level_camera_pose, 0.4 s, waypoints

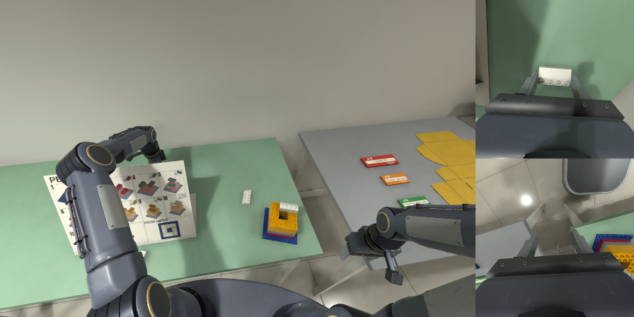R 353 645 191, 0 100 0, -100 0 6, 66. L -357 740 587, 0 100 0, -42 0 91, 62. Base. Camera 760, 0 74 67, 100 0 0
R588661298500600500400500506066 L411685397500600500458500591062 B500500500

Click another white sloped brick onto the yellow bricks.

L413672397500600500457500590053
